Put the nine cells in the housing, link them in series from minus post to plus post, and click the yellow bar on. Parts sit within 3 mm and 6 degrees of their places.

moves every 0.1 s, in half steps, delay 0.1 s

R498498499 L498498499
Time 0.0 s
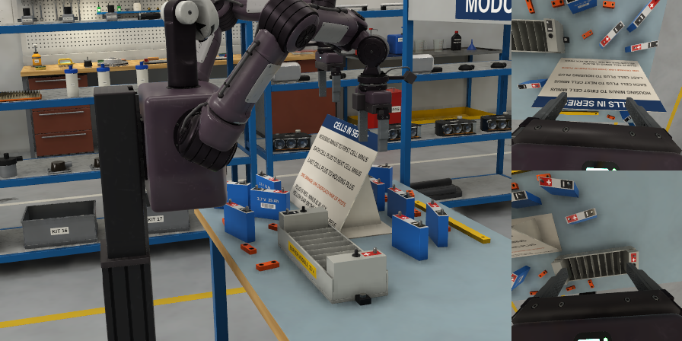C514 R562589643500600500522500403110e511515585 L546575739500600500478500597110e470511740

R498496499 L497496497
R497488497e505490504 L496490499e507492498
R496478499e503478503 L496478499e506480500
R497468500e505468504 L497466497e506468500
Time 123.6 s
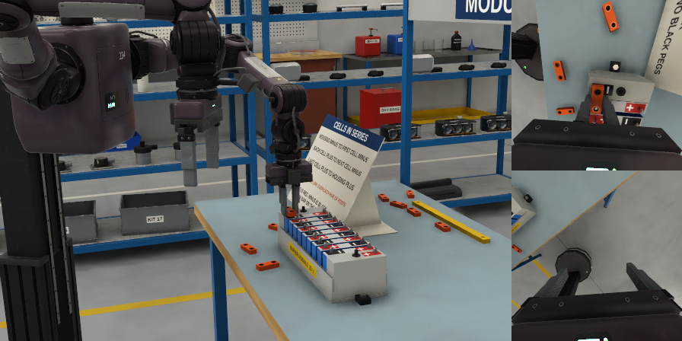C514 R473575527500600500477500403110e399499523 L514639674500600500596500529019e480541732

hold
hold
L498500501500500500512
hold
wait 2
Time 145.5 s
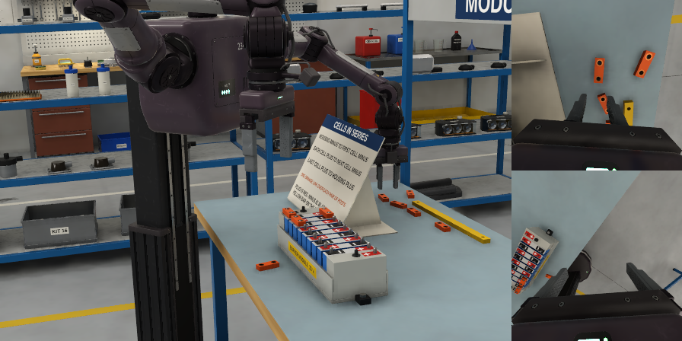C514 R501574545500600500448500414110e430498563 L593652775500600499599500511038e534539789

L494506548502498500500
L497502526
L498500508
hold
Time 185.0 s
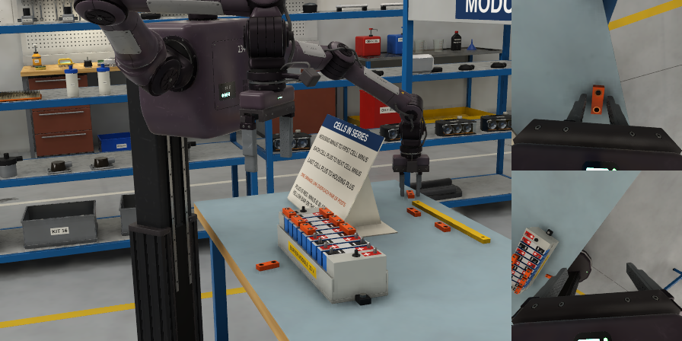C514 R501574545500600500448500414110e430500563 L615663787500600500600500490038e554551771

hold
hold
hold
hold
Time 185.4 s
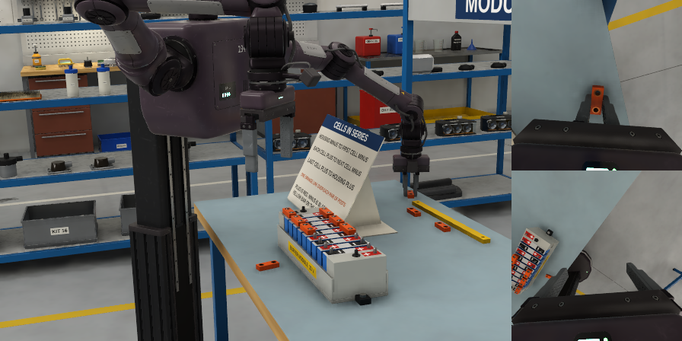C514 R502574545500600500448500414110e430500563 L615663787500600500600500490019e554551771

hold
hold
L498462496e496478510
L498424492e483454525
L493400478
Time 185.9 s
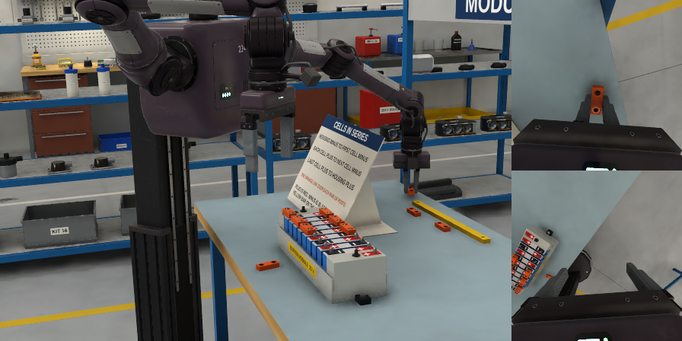C514 R502574545500600500448500414110e430499563 L616655787500600500600500490019e552546775

L490394456
L491406426498496502500
L492428402498494502500
L491458384500494502500
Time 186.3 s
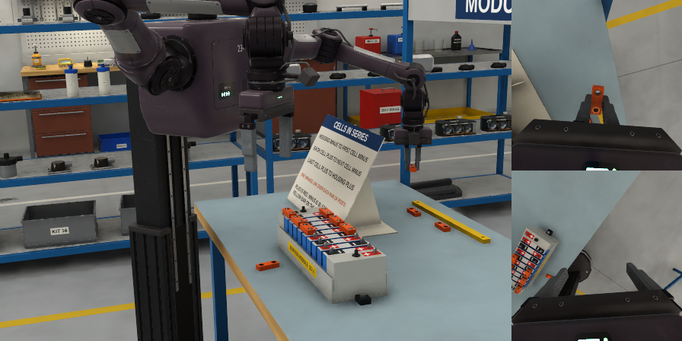C514 R501574545500600500448500414110e430499563 L614634769500600500600500493019e546540781

L488480376500494500500
L488492374500494500500
L486496375500492500500
L486496374500492500500
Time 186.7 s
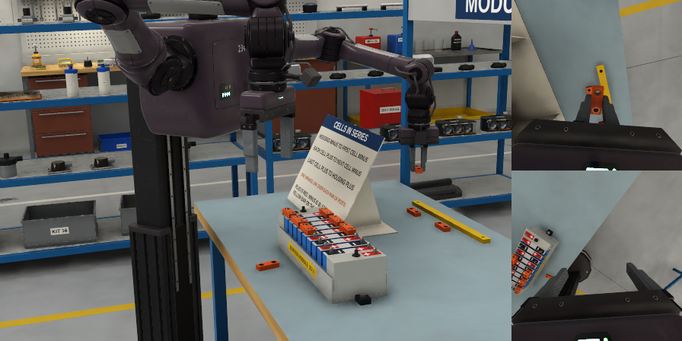C514 R502575545500600500448500414110e430499563 L612633744500600500600500498019e550540777

L486498374500494500500e546496450
L488498374498494500500
L490496376498494500500
L486498376500494500500
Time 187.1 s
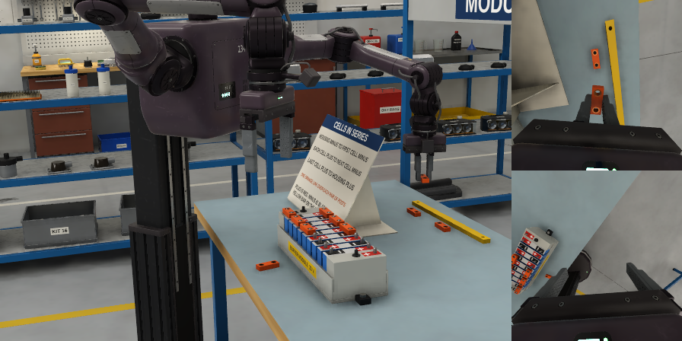C514 R502575545500600500448500414110e430500563 L610633713500600500600500503019e560540765

L486498376500492500500
L480498377500492500500e540498414
L470498379498494500500e536490414
L457496386498494500500e528484419
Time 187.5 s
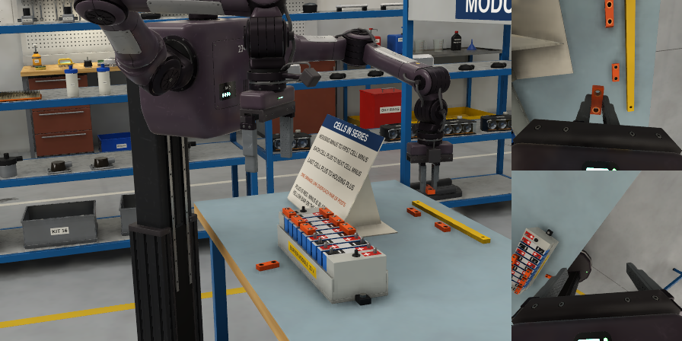C514 R502575545500600500448500414110e430500563 L606633689500600500600500508019e568539748

L439498395500494500500e519490425
L422498405500494500500e515492433
L408500416500494500500e511490439
L403498426500492500500e510496446
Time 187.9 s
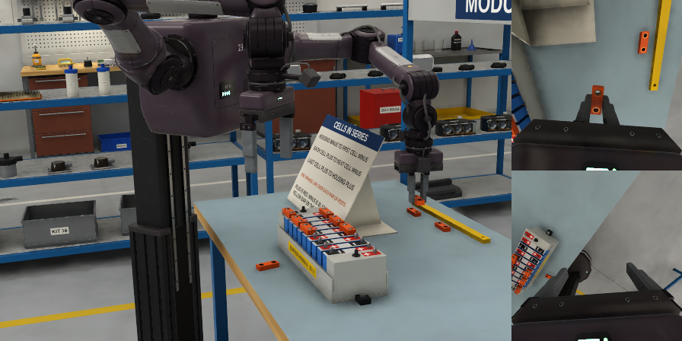C514 R501575545500600500448500414110e429499563 L587633665500600500599500514019e571537733

L397498431498492500500e506504446
L395498433498494500500
L395498433500494502500e501500426
Re508500502 L395500435500492502500e494492414
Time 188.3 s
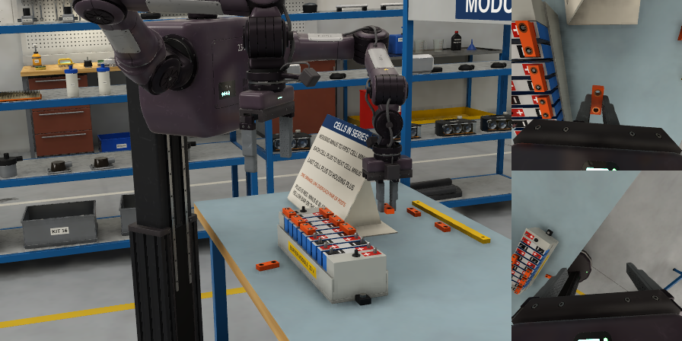C514 R501575545500600500448500414110e430499563 L567633651500600500598500519019e572537720

L395498435500492500500e490500414
L395498433500494500500e484504409
L395498435500494502500e474494403
L401498438500494500500e468494405
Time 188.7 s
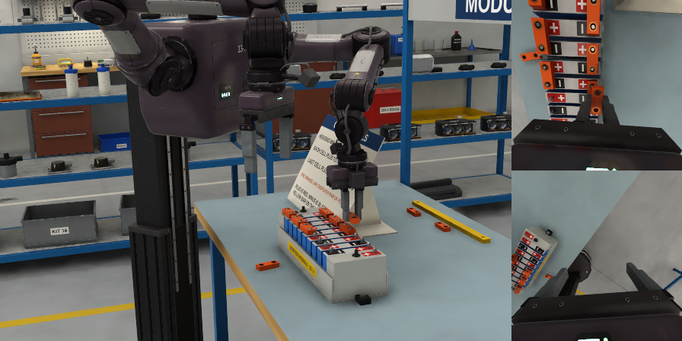C514 R501575545500600500448500414110e430499564 L544633636500600500597500524019e568536700

L409500444498494500500e466496417
L430504457e469490435
L455510474498498500500e474496455
L479508489500498500500
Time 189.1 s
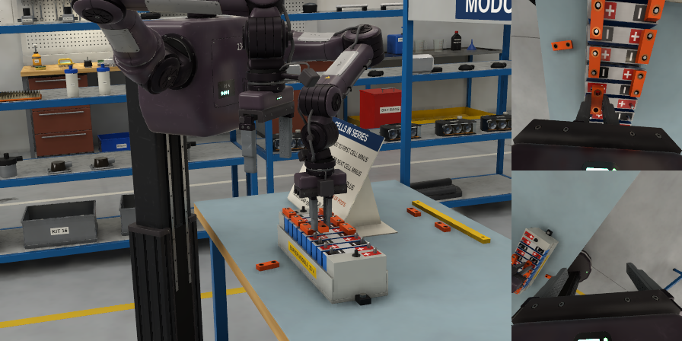C514 R501575545500600500448500414110e430499564 L528635625500600500596500527019e561535685

L496502500
L502498504
hold
hold
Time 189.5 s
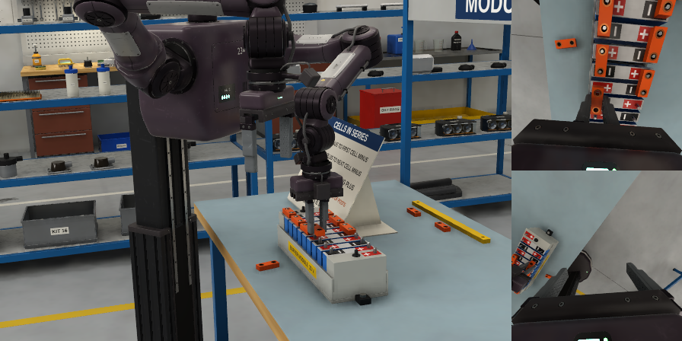C514 R501575545500600500448500414110e430500564 L528635625500600500596500527019e561535684

hold
hold
hold
L500500506
hold
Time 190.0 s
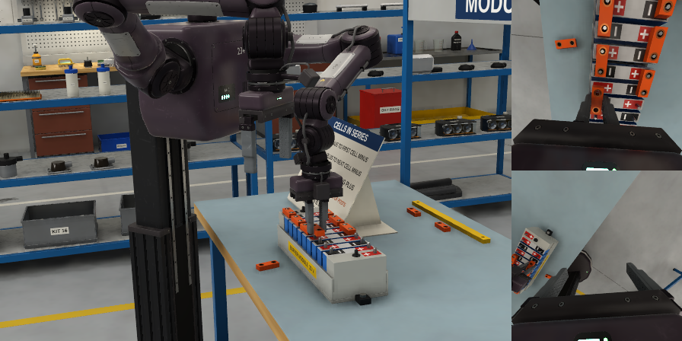C514 R501575545500600500448500414110e430500564 L528635625500600500596500527019e561536684

L500500506
hold
hold
L500502500
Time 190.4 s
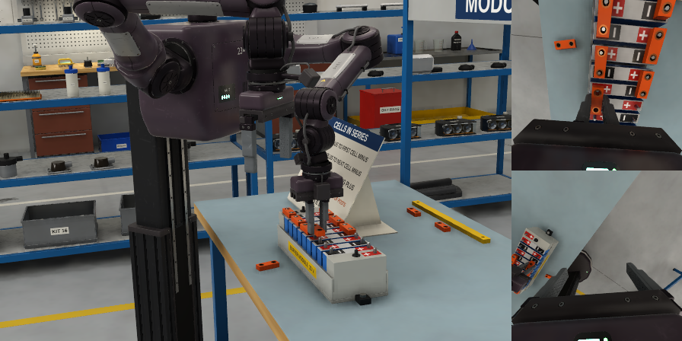C514 R501575545500600500448500414110e430500564 L528635626500600500596500527019e561536685

L502506498500498500500
L502512498
L500516500
L500516502
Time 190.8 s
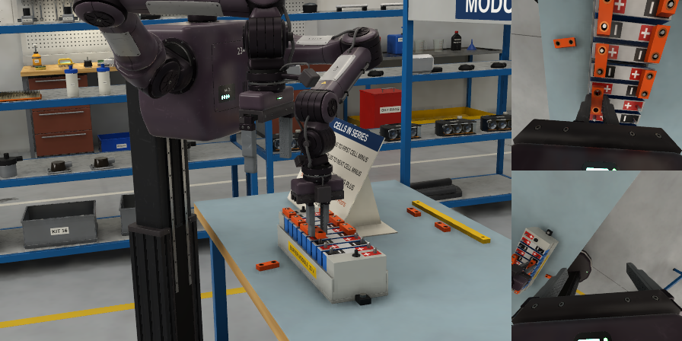C514 R501575545500600500448500414110e430500564 L529637625500600500596500528019e560537684

L500516502
L498510502
hold
hold
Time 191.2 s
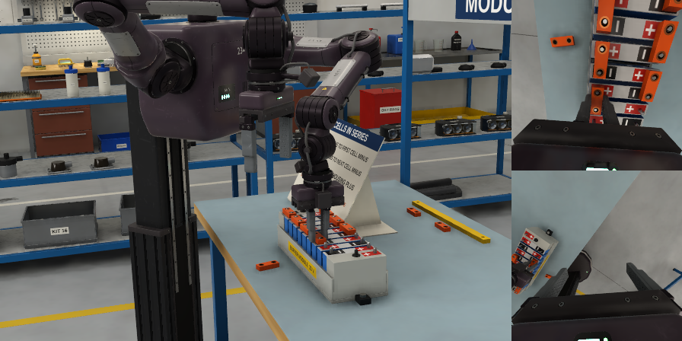C514 R501575545500600500448500414110e430500564 L529640625500600500596500528019e560539683

L498502502498500500512
hold
hold
L498502504500500500500
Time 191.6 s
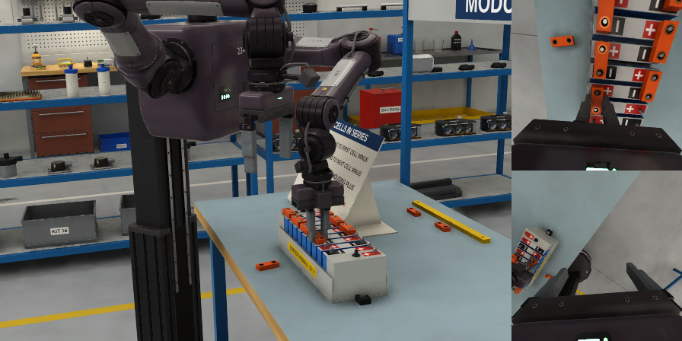C514 R501575545500600500448500414110e430500564 L529640625500600500596500528031e560539683

L500498504
L500478504
L500454504
L502446508
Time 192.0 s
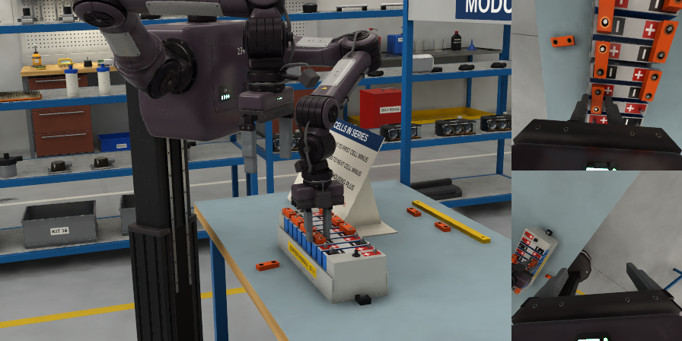C514 R501575544500600500448500414110e430500564 L529637625500600500596500528031e561536684

L515454511500500500507
L543472528e520476537
L578490544e529478559
L597506556
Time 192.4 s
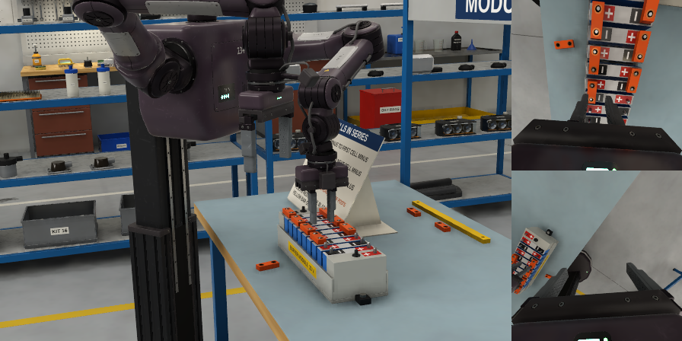C514 R501575544500600500448500414110e430499564 L538628630500600500596500528038e565531693

L605514559
L605516559500502500500
L603518559
L601518557e510496554
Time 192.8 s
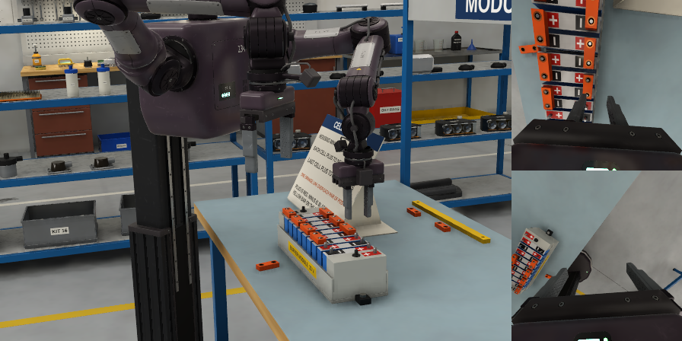C514 R502575545500600500448500414110e430499564 L559632641500600500596500527038e570531709

L603516559
L605516559
L605518559
L603518561498502500500
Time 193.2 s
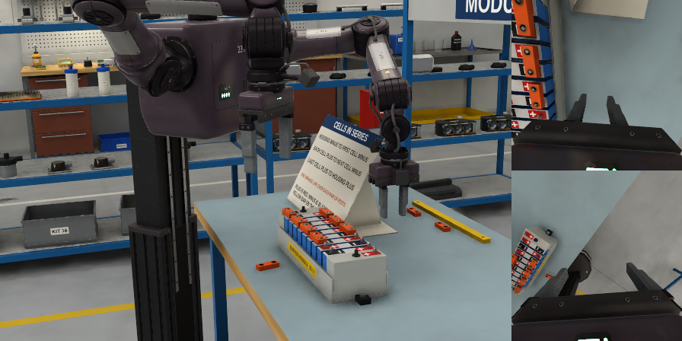C514 R501575545500600500448500414110e429500564 L582636654500600500596500527038e572532720

L599516566e501504520
L592518576500500498500
L580518584e502520536
L563520597e498526546
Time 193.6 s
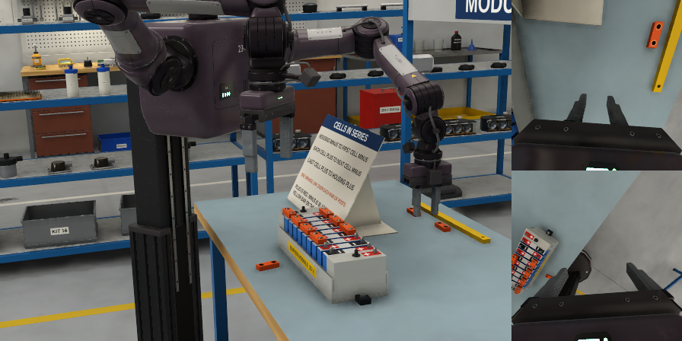C514 R501575545500600500448500414110e429499563 L604640669499600500597501526038e572534727

L549520608500502498500e494518554
L529520615e491520570
L513518620
L498518622500500500500
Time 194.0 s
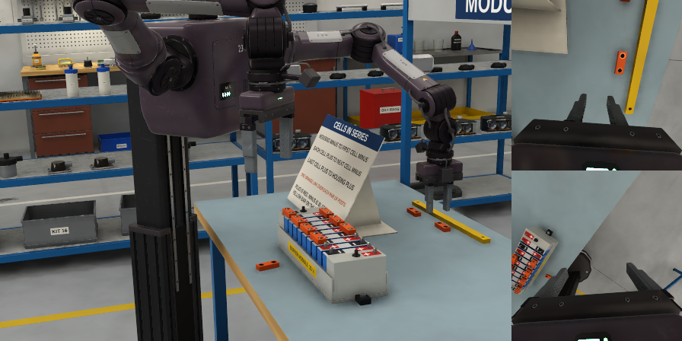C514 R502575545500600500448500414110e429499564 L613645696500600500597500525038e569537744

L489518619
L485518617e469516575
L485516617500502500500e465512570
L485516611
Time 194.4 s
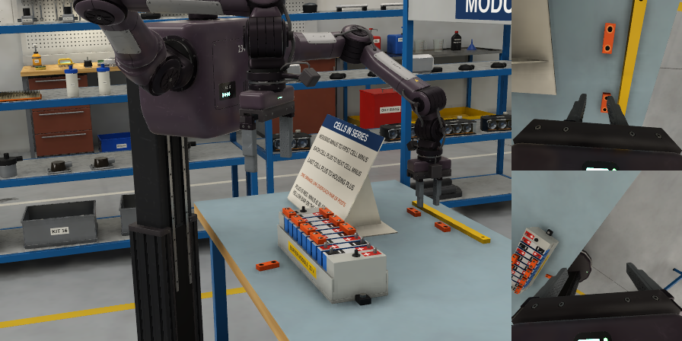C514 R501575545500600500448500414110e430500564 L611650723500600500597500525038e562539762

L488514597
L489510575e477512533
L492506550e481514523
L495502526e492506508
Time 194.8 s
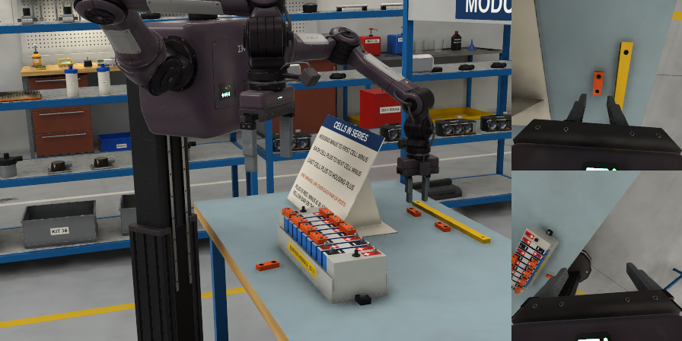C514 R502574545500600500448500414110e430499564 L609652739500600499597500524038e555541771

L496498508
L498498500
hold
hold
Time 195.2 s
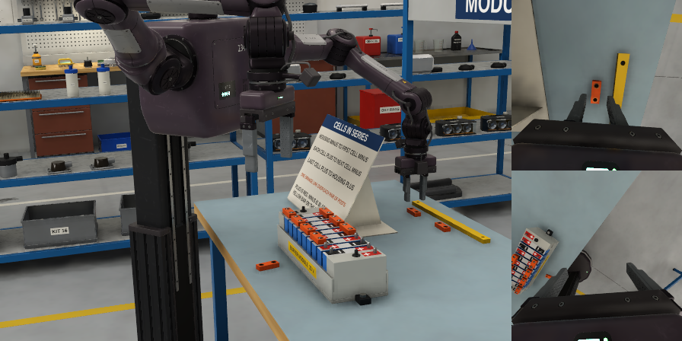C514 R502575545500600500448500414110e430499563 L609653741500600500597500524038e555541771

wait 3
L496496498
hold
L496498498
hold
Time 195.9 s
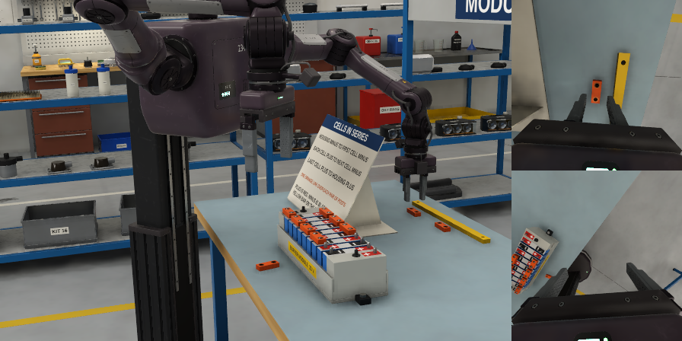C514 R502575545500600500448500414110e430499564 L609652741500600500597500524038e555541772

hold
L498514500
L496532500
L496542498
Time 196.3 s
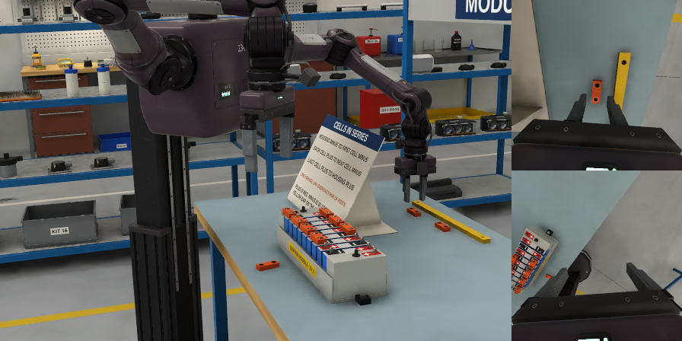C514 R501575545500600500448500414110e430499564 L608656740500600500597500524038e556542770

L498540498502500498500
L498526500
L496512502
L496502500
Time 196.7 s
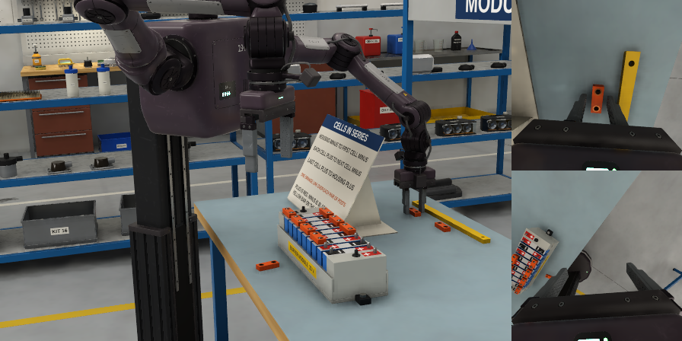C514 R502575545500600500448500414110e430499563 L609663740500600500597500524038e558545768

hold
L498498500500500500462
hold
L498498500
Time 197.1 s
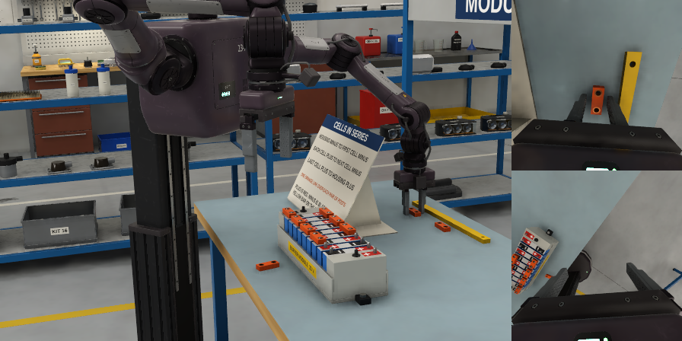C514 R501575545500600500448500414110e430499563 L608663740500600500597500524037e558545767

hold
hold
hold
hold
hold
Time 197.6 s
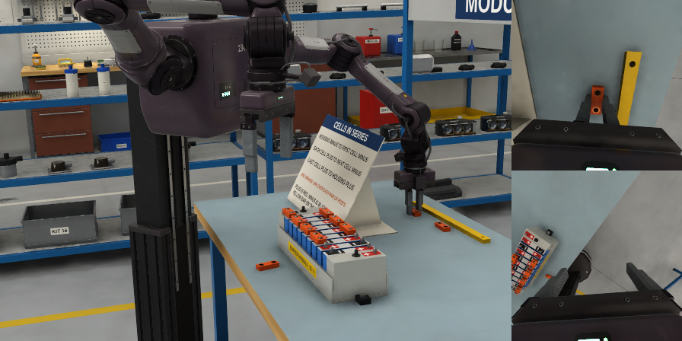C514 R502575545500600500448500414110e430499563 L608663740500600500597500524019e558545768

L498466490
L497440476
L497444438
L496462402e530490459
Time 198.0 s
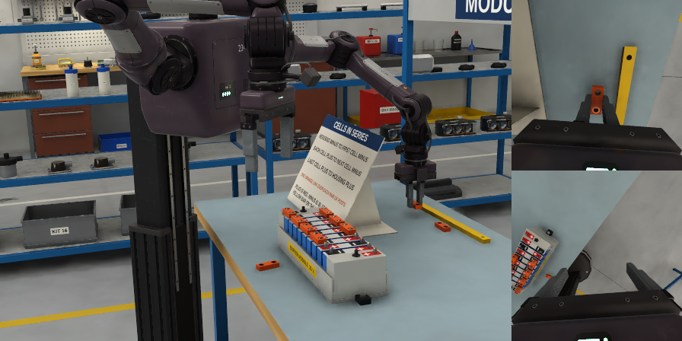C514 R501574545500600500448500414110e430499563 L608654734501600500597499524019e557542769

L497474382e541494438
L496478378e539498432
L492480380e537500428
L489480382498498500500e535498424
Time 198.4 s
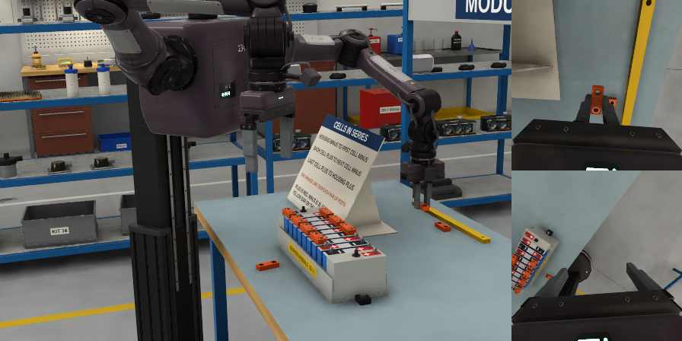C514 R502575545500600500448500414110e430499563 L608649707500600501597499524019e565541755

L483478385e529500425
L473478387
L461480388
L451480392500498500500
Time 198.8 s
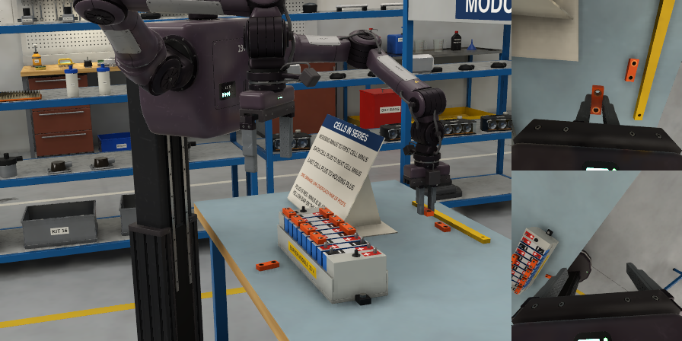C514 R501575545500600500448500414110e430499564 L602645682500600500597500525019e570541740

L441480399
L433480403e509500428
L424478409e505494430
L418478416
